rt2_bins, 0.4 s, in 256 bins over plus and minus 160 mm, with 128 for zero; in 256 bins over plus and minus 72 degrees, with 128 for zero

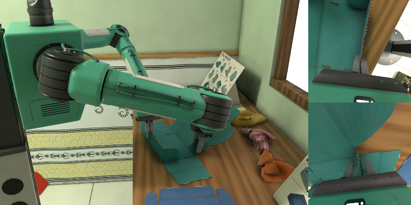R 582 -105 46, -23 2 -97, -7 -100 0, 32. L 442 73 47, -4 -28 -96, -100 7 3, 2. Base. Camera 16 -983 674, 36 85 -38, 92 -40 -1

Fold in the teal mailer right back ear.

0 128 128 127 128 129 128 194 128 128 128 128 128 128 254 128 128 128
